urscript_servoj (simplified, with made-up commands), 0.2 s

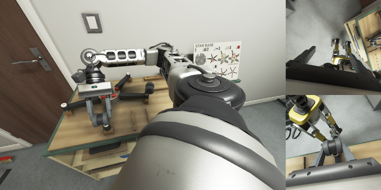R joints 80 62 -80 110 -54 89 -84, 325 -180 152, -43 48 -77, 75 66 0, 51. L joints 169 40 -124 90 -34 115 -136, 295 234 484, 0 0 -100, 0 -100 0, 110. Torso joints 369. Base. Head -60 42. Camera 82 -73 449, 37 -64 -67, -87 -50 0
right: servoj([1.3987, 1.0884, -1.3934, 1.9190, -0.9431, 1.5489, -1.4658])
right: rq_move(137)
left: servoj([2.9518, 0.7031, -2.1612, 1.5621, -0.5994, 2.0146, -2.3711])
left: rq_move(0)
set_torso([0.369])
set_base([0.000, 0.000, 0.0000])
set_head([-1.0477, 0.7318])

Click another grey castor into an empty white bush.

right: servoj([1.3893, 1.0889, -1.3971, 1.9188, -0.9512, 1.5409, -1.4732])
right: rq_move(160)
set_base([0.000, 0.000, 0.0001])
set_head([-1.0460, 0.7320])
